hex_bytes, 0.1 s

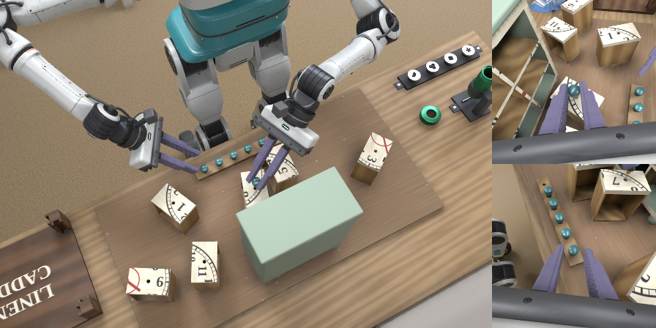R -143 1065 497, 67 75 -2, -3 0 -100, 35. L 16 994 415, -47 69 -55, -76 0 65, 20. Base. Camera 1147, -1 91 42, 100 1 0

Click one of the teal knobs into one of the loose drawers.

800800800800800800BAA7E2805827800800800FF3800800800
